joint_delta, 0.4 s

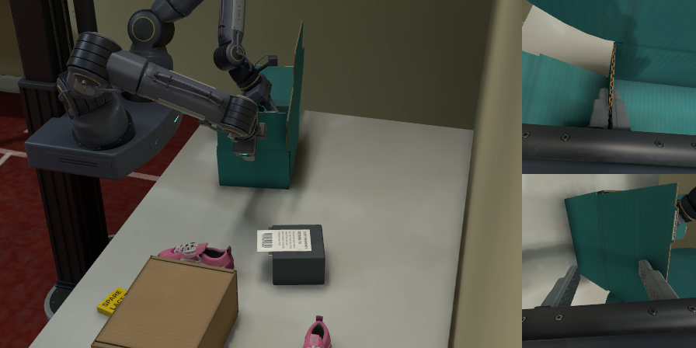R joints 42 42 39 83 1 74 -16, 485 -209 177, -12 73 -67, -11 66 74, 75. L joints 1 45 26 125 -114 53 -56, 470 110 75, 59 11 -80, 18 -98 0, 2. Torso joints 492. Base. Camera 962 -1692 1046, -25 81 -53, 96 28 -2

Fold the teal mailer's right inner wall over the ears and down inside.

R483491499539502460516501 L500508497506474511523498 B500500500
